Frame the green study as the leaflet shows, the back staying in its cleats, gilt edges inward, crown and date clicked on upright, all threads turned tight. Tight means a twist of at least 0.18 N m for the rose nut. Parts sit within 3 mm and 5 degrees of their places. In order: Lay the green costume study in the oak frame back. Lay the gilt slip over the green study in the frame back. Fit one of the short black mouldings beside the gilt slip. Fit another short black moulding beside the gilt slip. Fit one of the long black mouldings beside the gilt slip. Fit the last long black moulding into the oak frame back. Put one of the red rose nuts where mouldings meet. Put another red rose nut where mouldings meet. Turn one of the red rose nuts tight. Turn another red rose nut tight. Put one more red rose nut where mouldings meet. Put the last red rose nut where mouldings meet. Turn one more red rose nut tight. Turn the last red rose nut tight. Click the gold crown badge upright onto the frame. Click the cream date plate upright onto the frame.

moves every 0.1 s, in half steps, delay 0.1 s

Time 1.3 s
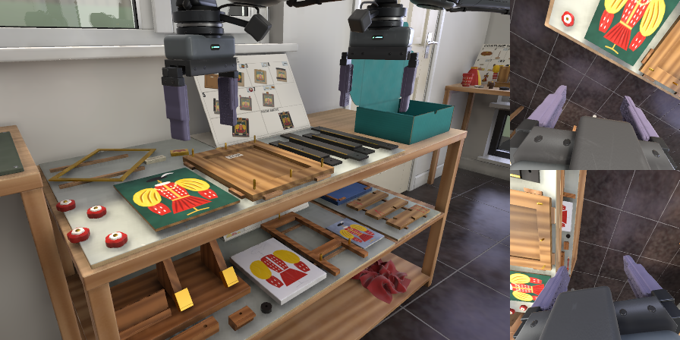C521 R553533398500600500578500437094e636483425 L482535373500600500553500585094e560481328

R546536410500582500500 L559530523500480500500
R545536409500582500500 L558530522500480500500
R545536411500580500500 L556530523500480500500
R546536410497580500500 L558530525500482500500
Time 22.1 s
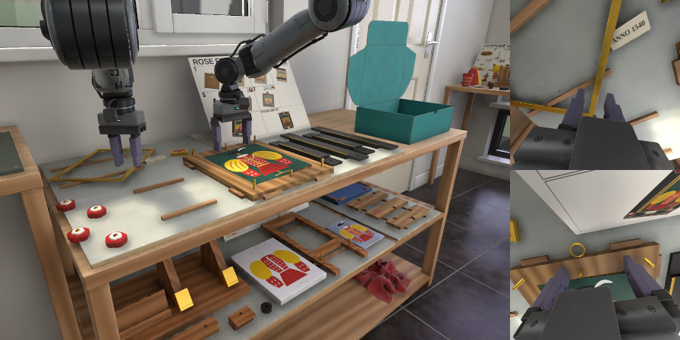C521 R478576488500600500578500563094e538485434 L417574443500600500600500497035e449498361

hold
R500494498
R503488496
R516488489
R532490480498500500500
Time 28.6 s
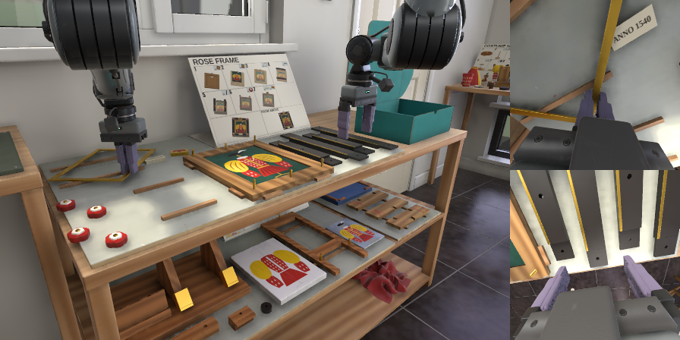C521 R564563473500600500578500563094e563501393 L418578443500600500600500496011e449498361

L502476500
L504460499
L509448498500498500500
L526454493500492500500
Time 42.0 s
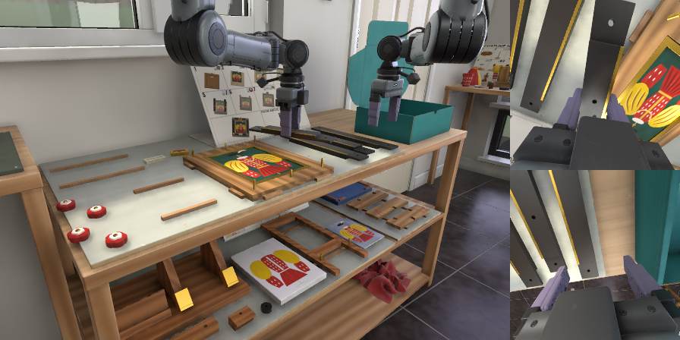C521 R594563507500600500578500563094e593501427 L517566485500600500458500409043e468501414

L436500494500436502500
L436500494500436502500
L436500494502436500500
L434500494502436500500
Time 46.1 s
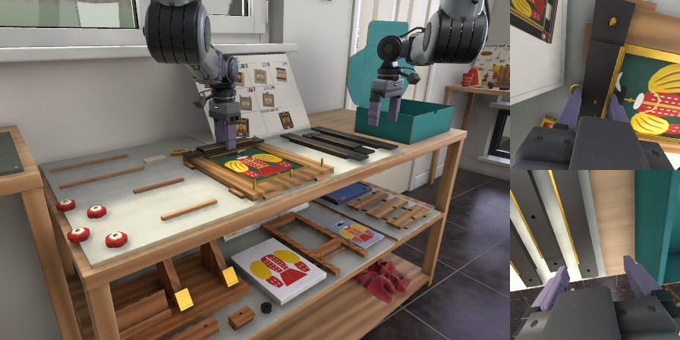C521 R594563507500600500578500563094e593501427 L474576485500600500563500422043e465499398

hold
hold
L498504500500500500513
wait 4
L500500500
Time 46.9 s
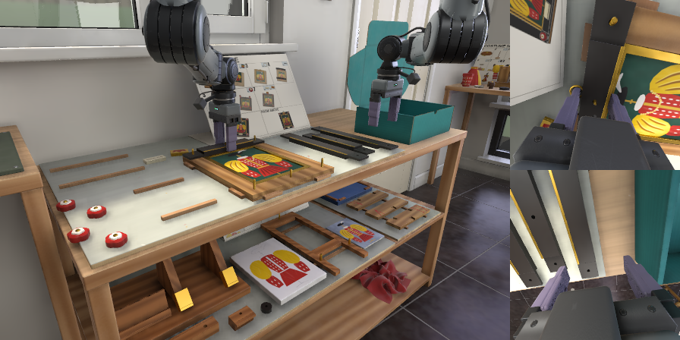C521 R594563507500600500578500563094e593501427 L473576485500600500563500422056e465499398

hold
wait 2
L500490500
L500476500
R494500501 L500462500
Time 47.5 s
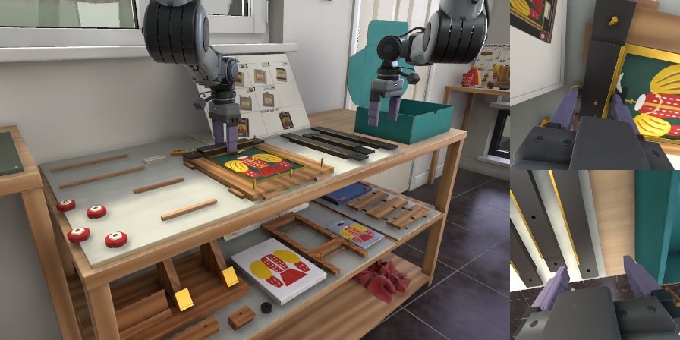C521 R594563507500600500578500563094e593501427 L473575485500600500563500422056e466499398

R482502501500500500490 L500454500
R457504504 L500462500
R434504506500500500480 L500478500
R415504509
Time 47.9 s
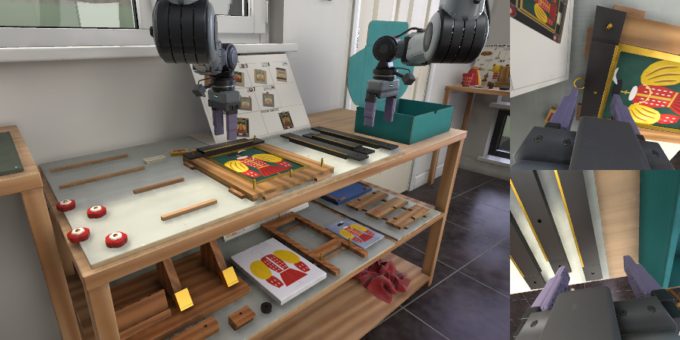C521 R588564508500600500578500563094e594501427 L474566485500600500563500422056e470499396

R405508509500500500475 L500498500
R405510507
R415514509500500502497
R436526507 L500500500
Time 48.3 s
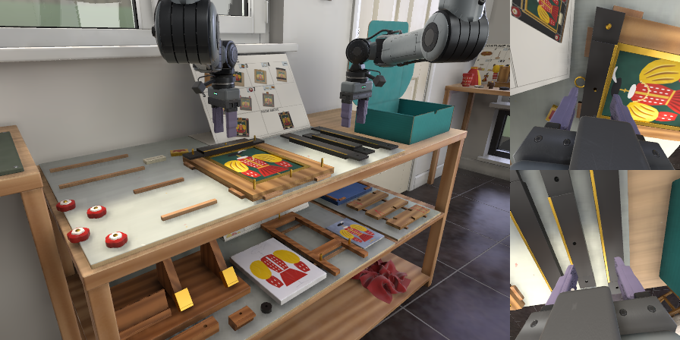C521 R568566510501600499578500563062e595501433 L474566485500600500563500422056e470499396

R461534503
R486532499
R496524499
R500512500
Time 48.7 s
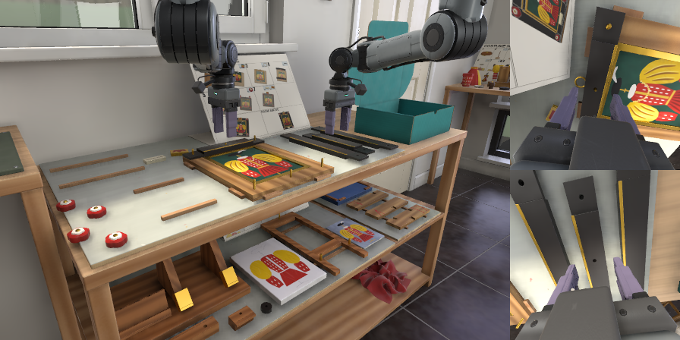C521 R560572511500600499578500563062e599500437 L474566485500600500563500422056e470499396

hold
R500500500
hold
hold
R500504500
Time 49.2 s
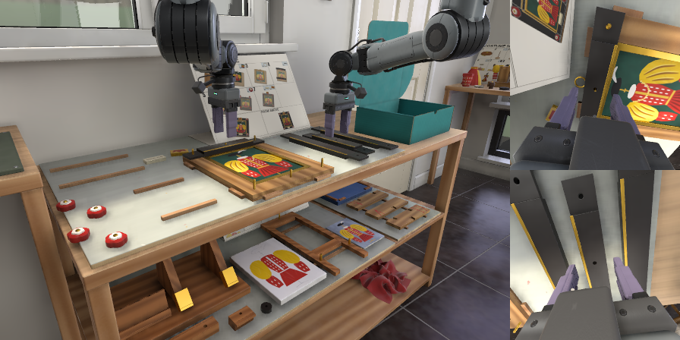C521 R560573511500600499578500563062e600500437 L474566485500600500563500422056e470499396

R500508500
R500514500502500500500
R500520500
R500522500
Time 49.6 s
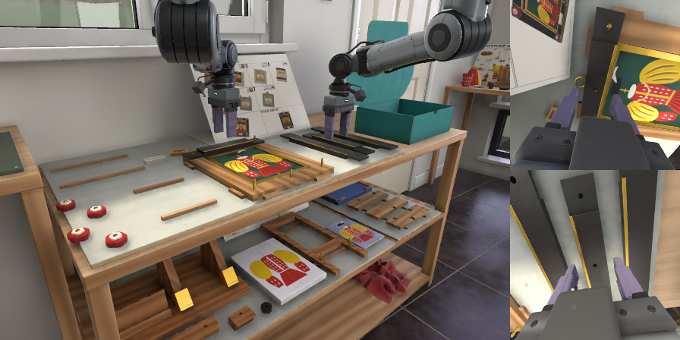C521 R560576511500600500578500563062e602500438 L474566485500600500563500422056e470499396

R498520500
R500516500
R502512500
hold
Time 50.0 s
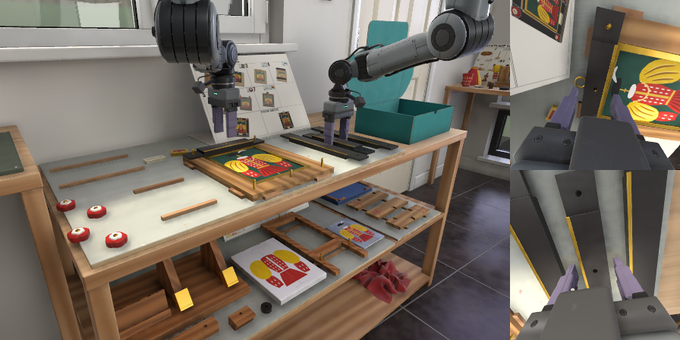C521 R560580511500600500578500563062e603499440 L474566485500600500563500422056e470499396

hold
R498500500500500500469
hold
hold
hold
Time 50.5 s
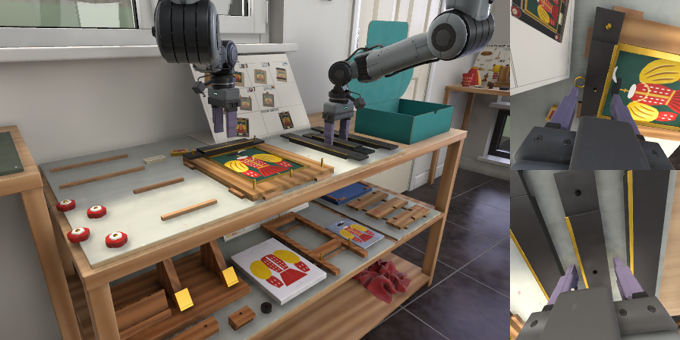C521 R560580511500600500578500563050e603499440 L474566485500600500563500422056e470499396

hold
hold
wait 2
R500488500
R500474500
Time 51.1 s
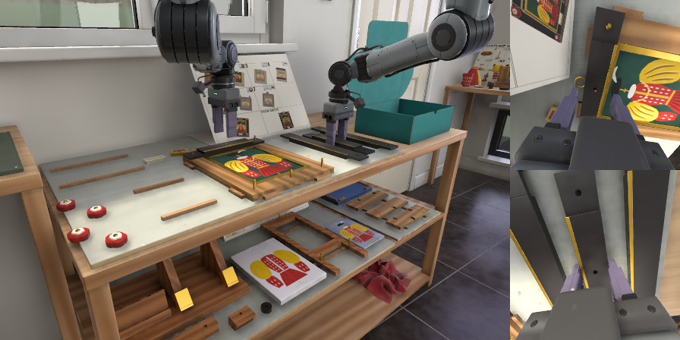C521 R560580511500600500578500563043e603499440 L474566485500600500563500422056e470499396

R498458500
R496444497500502500500
R491446482500512498500
R480458466500524498500
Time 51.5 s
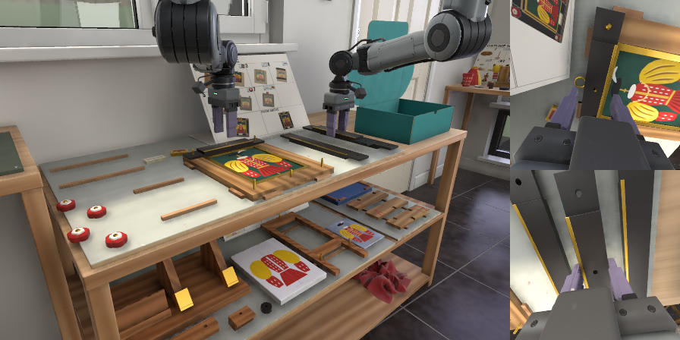C521 R560570510499600501579500561043e597501433 L474566485500600500563500422056e470499396

R464478443498538500500
R453492426500548500500
R448498417500552500500
R448500415500556502500
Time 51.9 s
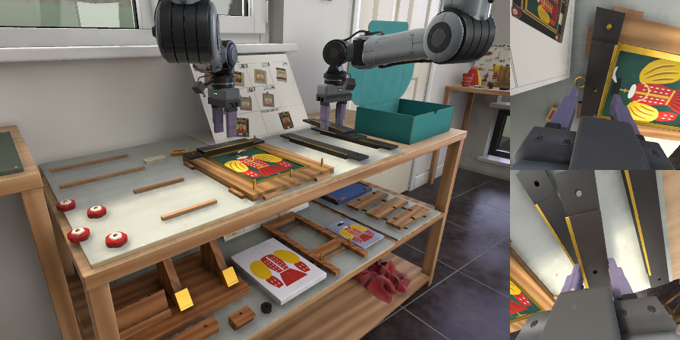C521 R551566496501600501594499534043e598501421 L473566485500600500563500422056e470499396

R446500415500556502500
R447500413500556502500
R448500415500556500500
R448500415498556500500
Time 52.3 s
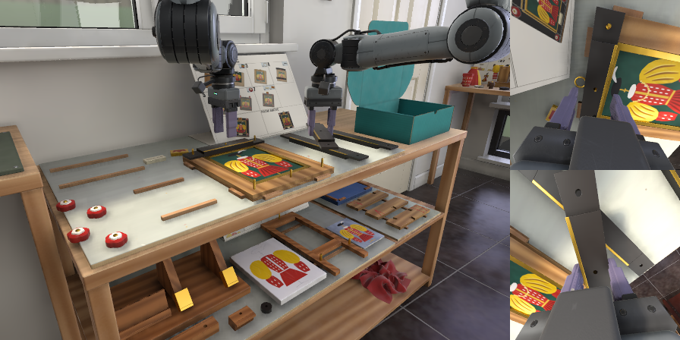C521 R539566478500600501600500491043e604500416 L474566485500600500563500422056e470499396

R446500415500556502500
R446500415500556502500
R448500415500554500500
R448500417498554500500
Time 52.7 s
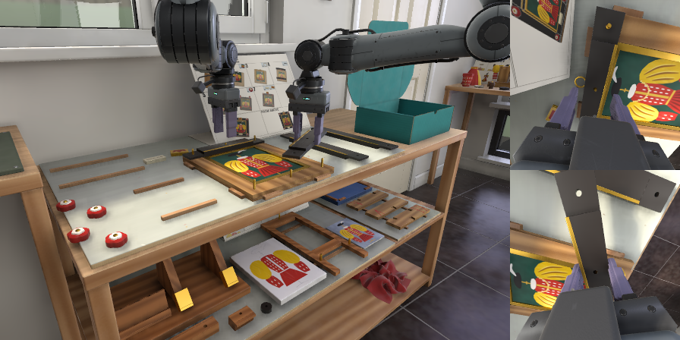C521 R527566459500600500587500450043e608500419 L474566485500600500563500422056e470499396

R454506427498548500500
R462510440500540502500
R476512463500526502500
R489512482500512500500
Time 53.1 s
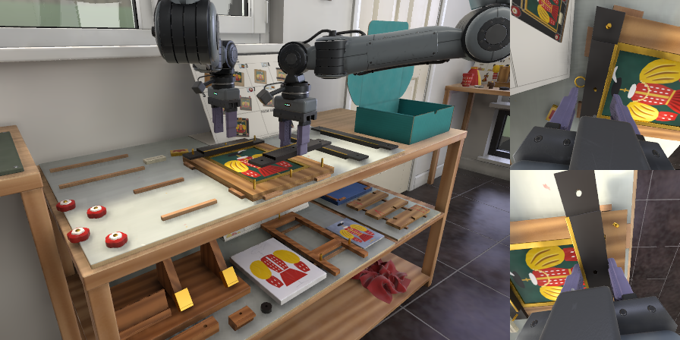C521 R518567444500600500565500424043e605500421 L473566485500600500563500422056e470499396

hold
hold
hold
R500500500
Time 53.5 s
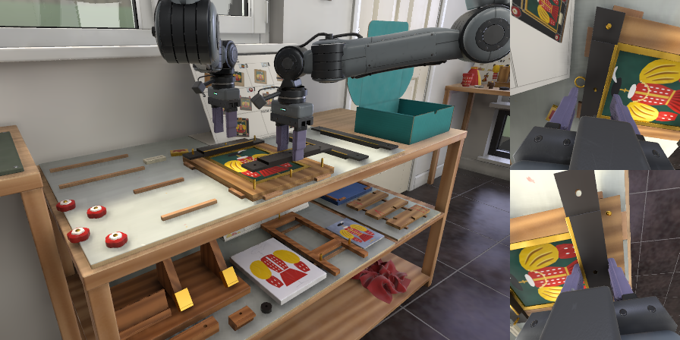C521 R517569443500600500563500422043e604500422 L474566485500600500563500422056e470499396

R498500498
R499500484
R500502469
R500504457
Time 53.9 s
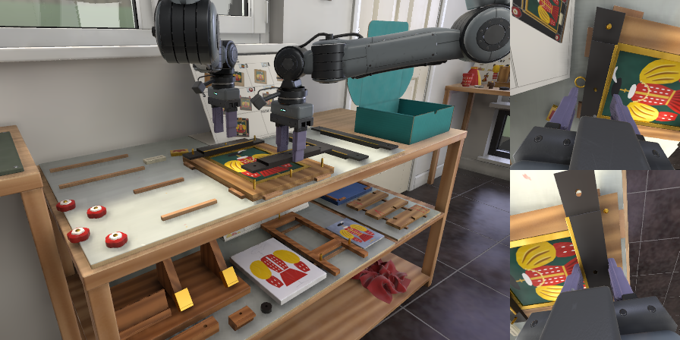C521 R517569439500600500563500422043e605500422 L474566485500600500563500422056e470499396

R500502453
R501502464
R500504480
R499506492
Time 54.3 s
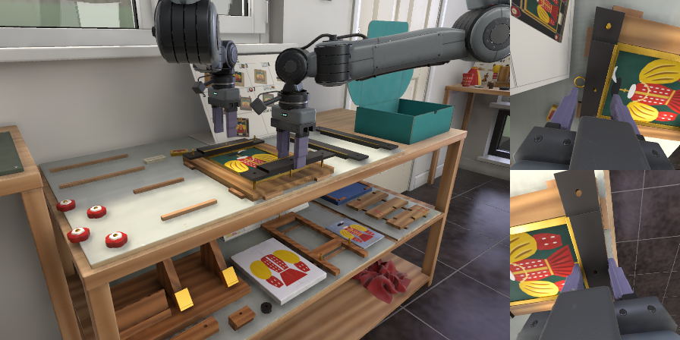C521 R517570432500600500563500422043e606500423 L474566485500600500563500422056e470499396

R499506496
R500508500
R500506500
R500504500
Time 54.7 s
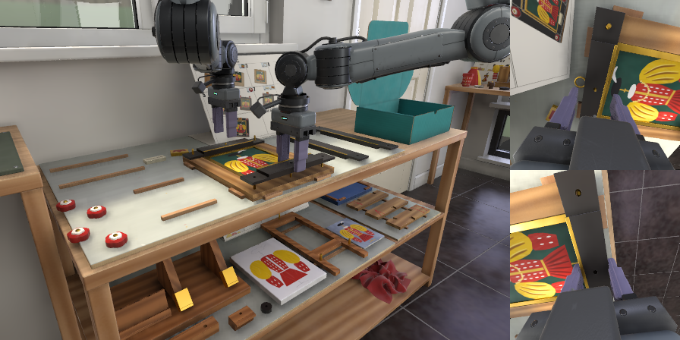C521 R517571431500600500563500422043e605500422 L474566485500600500563500422056e470499396

hold
hold
R500500500
R500502500
hold
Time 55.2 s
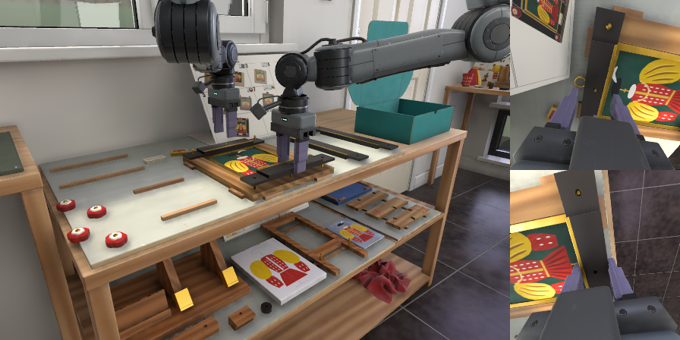C521 R517572431500600500563500422043e605500422 L474566485500600500563500422056e470499396

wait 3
R500500500
R500504498
R500510498
R500514498
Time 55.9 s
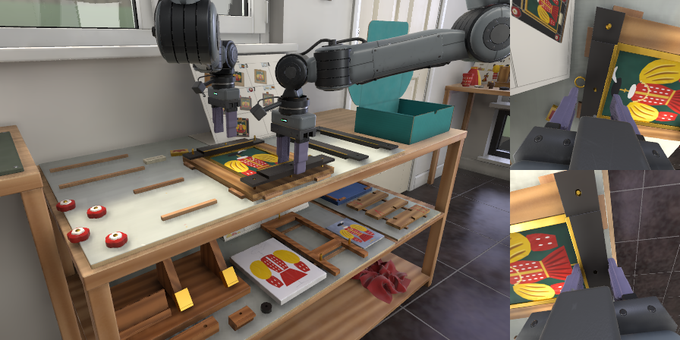C521 R517573431500600500563500422043e605500422 L474566485500600500563500422056e470499396

R500518500e500500500
R500516500e500500502
R500512500
hold
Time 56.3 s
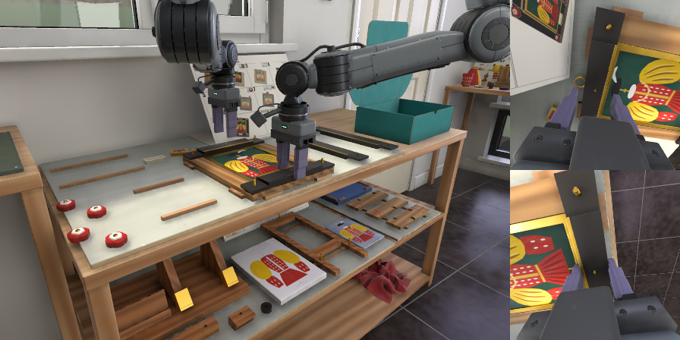C521 R517576431500600500563500422043e605500422 L474566485500600500563500422056e470499396

hold
R500504500500500500513
hold
hold
hold
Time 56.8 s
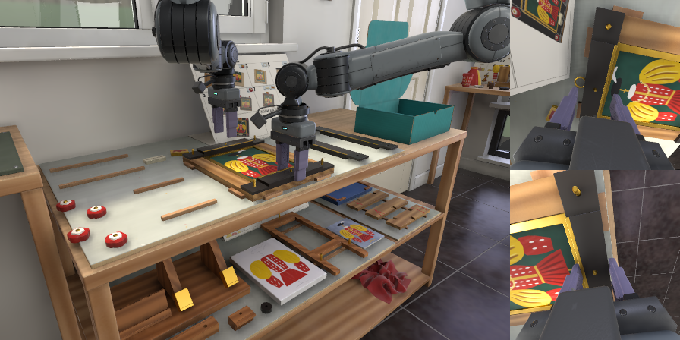C521 R517577431500600500563500422056e604500422 L474566485500600500563500422056e470499396

hold
hold
R502488500
R502474500 L500500500500502500500
R507460505 L506500503500504500500
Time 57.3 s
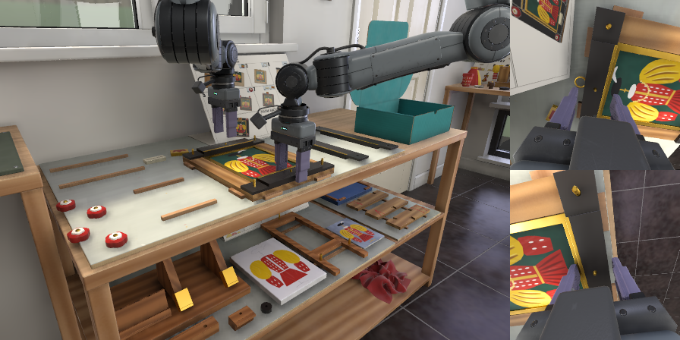C521 R517575431500600500563500422056e605500422 L474566485500600500562500422056e470499396

R514452515 L513500504500508500500
R534462535 L528500511500518500500
R551476552 L544500516500530500500
R567488565 L555500520500538500500
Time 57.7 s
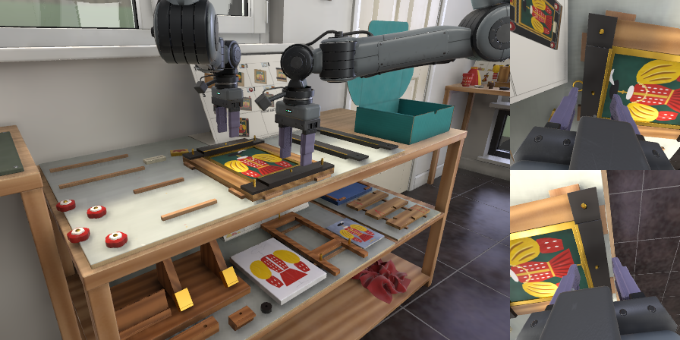C521 R523566436500600500563500422056e612499421 L478566486500600500554500416056e469499399

R572496572 L561500521500542500503
R574498575500500500500 L563500524500544500500
R573498576 L565500524500544500500
R575498577 L565500524500544500500
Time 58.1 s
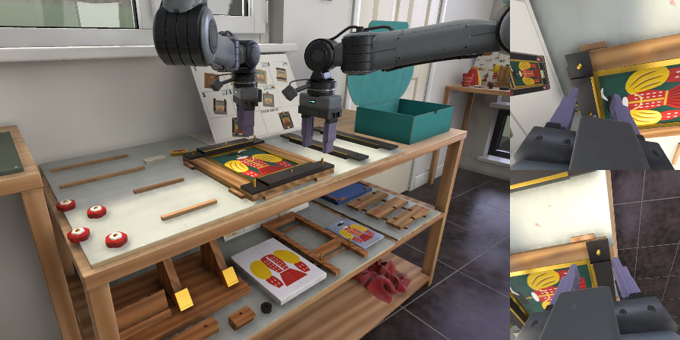C521 R539565452500600500563500422056e619496410 L492566491499600500524500403059e467501408

R575498577 L563500524500544498500
R573498576 L563500524500544498500
R575498577 L565500524500544500500
R575498579 L565498524500544500500
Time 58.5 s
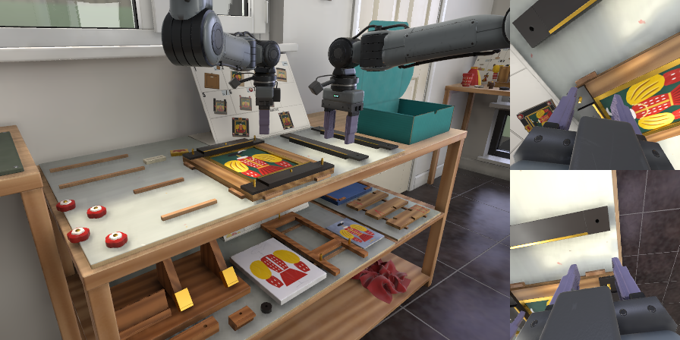C521 R555565469500600500563500422056e612495400 L506566496500600500490500401059e470501418

R575498579 L563498524500544500500
R575496577 L563500524500544500500
R575496577 L565500522500544498500
R575498577 L563500524500544498500
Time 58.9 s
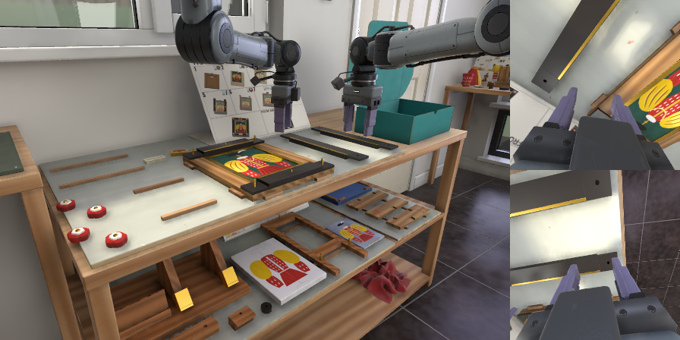C521 R572564485499600499563500422056e600498401 L520566501499600500457500410059e474500430

R575498577 L563500524500542500503
R572496574 L561502523500540500500
R565496567 L557506521500538500500
R548498547 L540520513500528500500
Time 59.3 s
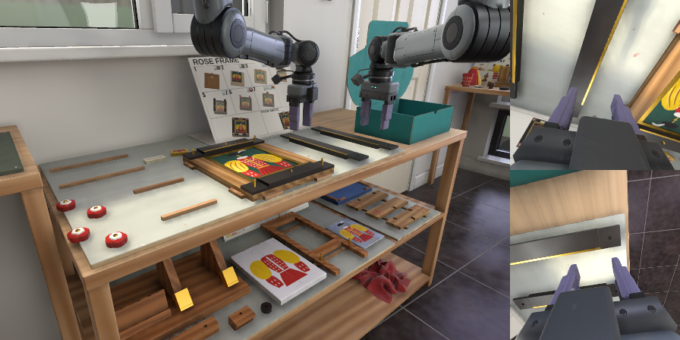C521 R589564502499600500563500422056e593500413 L534566506500600500430500428062e480497443

R531498530 L527532509498518498500e509488530
R514500513 L510534502498510500500
L502524500500502500500
L500512500
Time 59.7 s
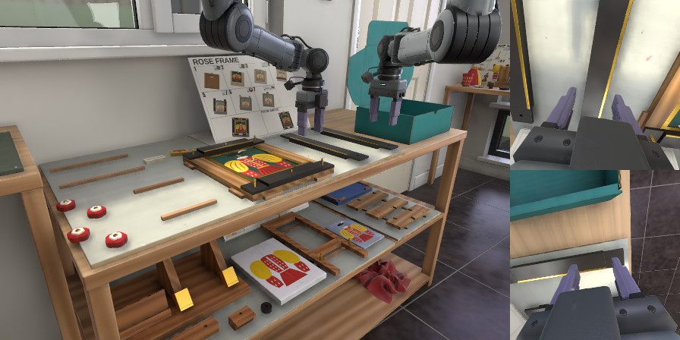C521 R595563507500600500563500422056e593501417 L539573508500600500422499438062e481495448

hold
hold
hold
L498504498
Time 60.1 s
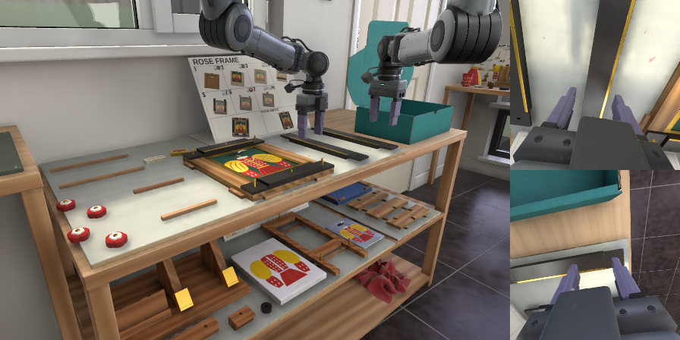C521 R595563507500600500563500422056e593501417 L539573508500600500422500437062e481495448

L498508498
L498514498
L498516498
L498518498
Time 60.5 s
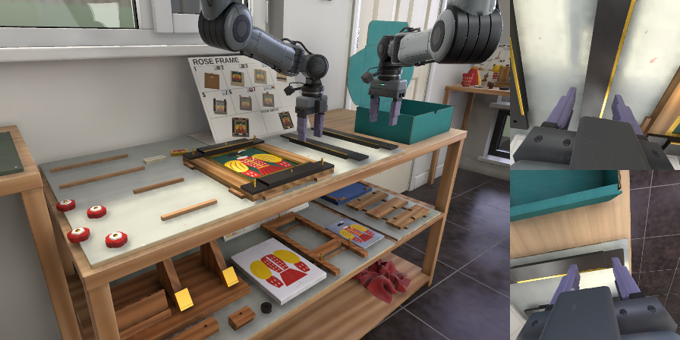C521 R595563507500600500563500422056e593501417 L538576507500600500422500437062e480494449

L498520498
L500516500
L500512500
hold
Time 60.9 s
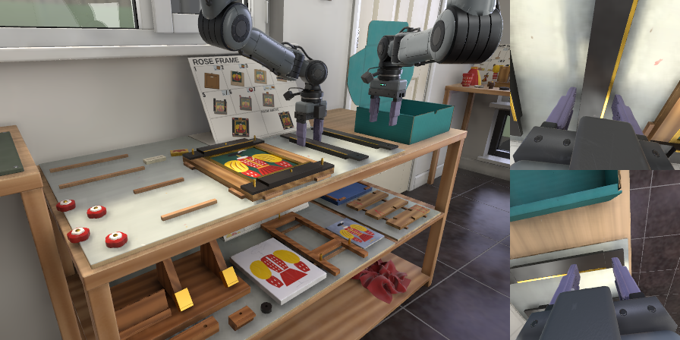C521 R595563507500600500563500422056e593501417 L538580507500600500422500437062e480494450

hold
L500500500502500500468
hold
hold
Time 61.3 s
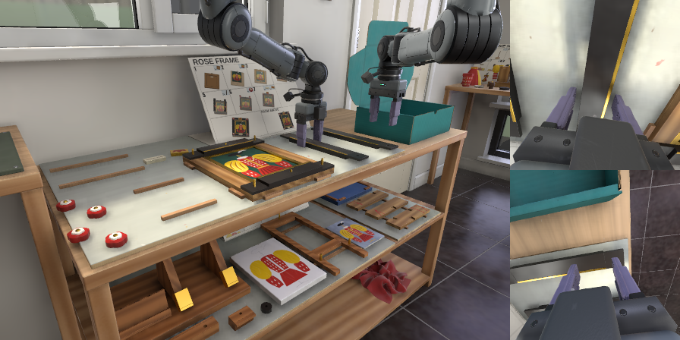C521 R595563507500600500563500422056e593501417 L538580507500600501422500437057e480494450

hold
hold
hold
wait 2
L502488500
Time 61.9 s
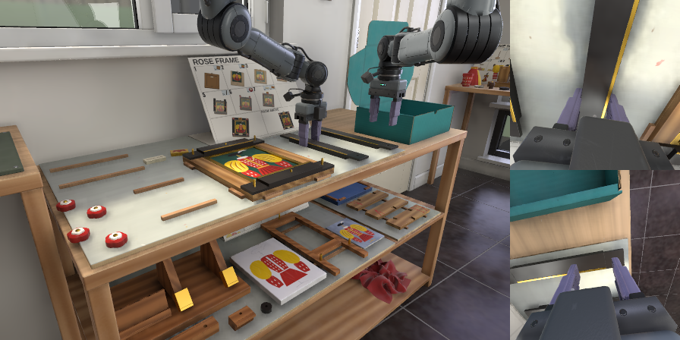C521 R595563507500600500563500422056e593501417 L538580507500600501422500437043e480494450

L502474500
L500456500
L499444496498496500500
L494448489498486500500
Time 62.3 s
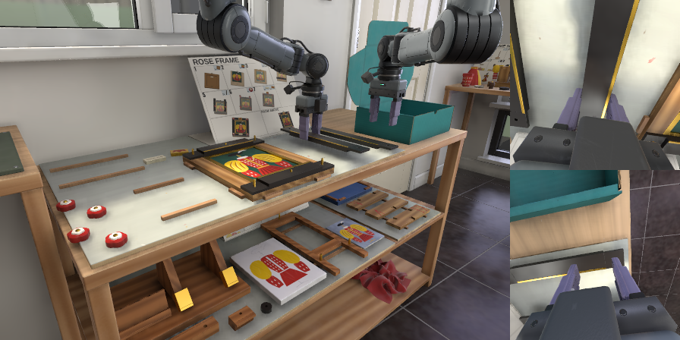C521 R594563507500600500563500422056e593501417 L538571507500600501423500436043e480495446

L486462477500474500500
L478480463500460500500
L473494456500448500500
R500500500 L474500455500444500500
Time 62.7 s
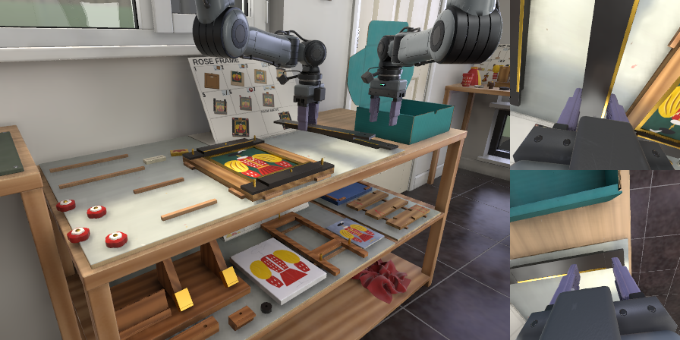C521 R594563507500600500563500422056e593501417 L534566500500600501445501416043e478499434

L472500452498444500500
L472500452498444500500
L472500452500444500500
L474500453500446500500
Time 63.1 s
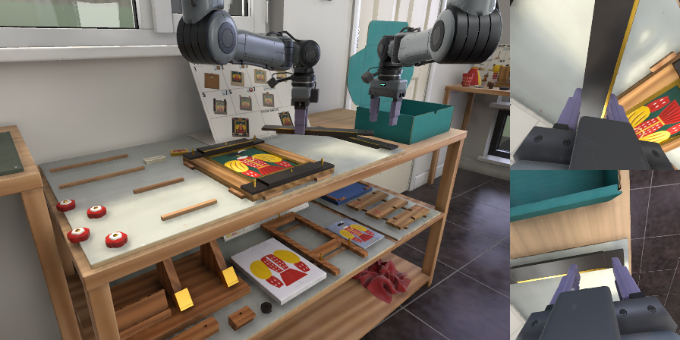C521 R595563507500600500563500422056e593501417 L528566489500600500486500401043e472501421

L474500453500446500500
L474500453500444500500
L472500452500444500500
L472500452500444500500
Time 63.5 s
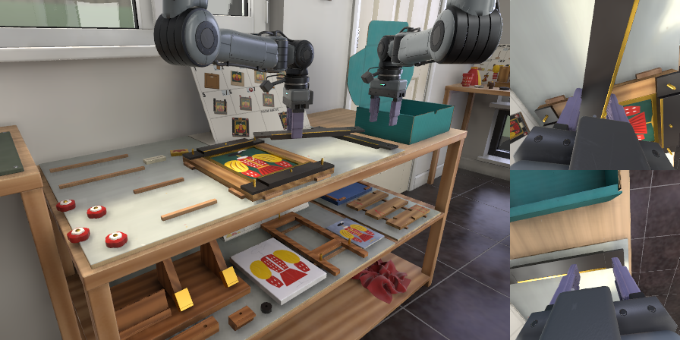C521 R595563507500600500563500422056e593501417 L522566479500600501529501404043e464500410

L472500454500444500500
L474500453500444500500
L474500453500444500500
L472500452500444500500
